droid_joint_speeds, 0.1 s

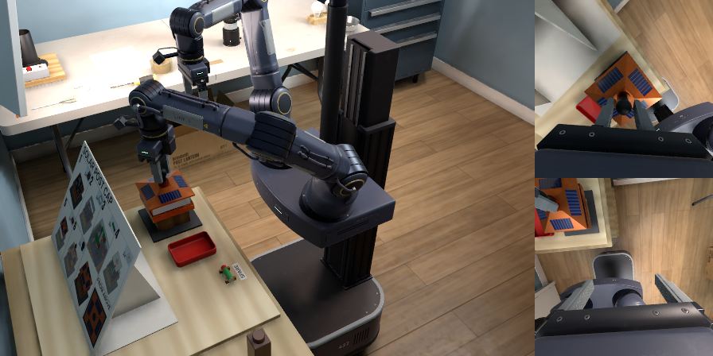R joints -23 1 10 96 -17 94 33, 329 -147 265, 0 0 -100, 0 -100 0, 110. L joints -5 47 50 69 -47 94 -172, 496 12 173, 0 0 -100, -71 -71 0, 34. Torso joints 420. Base. Camera 731 1054 978, -36 -69 -62, -88 47 -1

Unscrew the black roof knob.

[0.00, 0.00, 0.00, 0.00, 0.00, 0.00, 0.00, 0.00, -0.01, 0.01, 0.00, -0.02, 0.00, 0.01, -0.04, 0.73, -0.001, 0.000, 0.000, 0.00]
